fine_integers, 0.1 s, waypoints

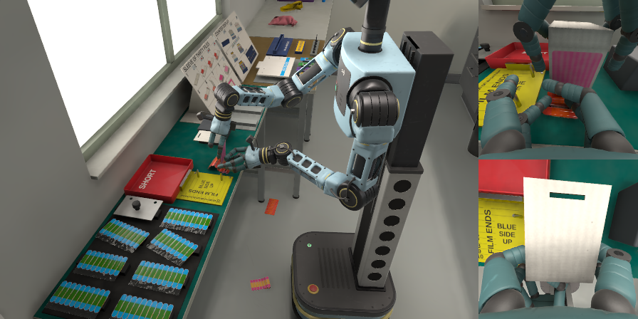R 537 -33 889, 23 -2 -97, -7 -100 0, 38, tips 19 -17 116, 19 37 130, -19 62 131, -19 -49 131. L 499 -7 848, 96 -12 -24, -12 -99 0, 36, tips 19 -14 117, 19 -66 131, -19 -18 131, -19 18 132. Base. Camera 335 1083 1675, 9 -79 -60, -100 -8 -3
53742,-3329,88877,31108,-1111,3571,3779,1880,-1743,11614,1857,3657,13050,-1857,6205,13097,-1857,-4928,13073,49896,-691,84773,24095,-1463,18843,3642,1857,-1368,11684,1857,-6629,13143,-1857,-1809,13104,-1857,1788,13166,0,0,0

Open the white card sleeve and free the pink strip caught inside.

54307,-4318,88505,31192,-1114,2950,3736,1880,-1815,11656,1857,3702,13058,-1857,6200,13063,-1857,-4947,13117,49921,-688,84737,24147,-1461,18855,3604,1857,-1376,11681,1857,-6533,13158,-1857,-1772,13092,-1857,1719,13152,5,-13,0
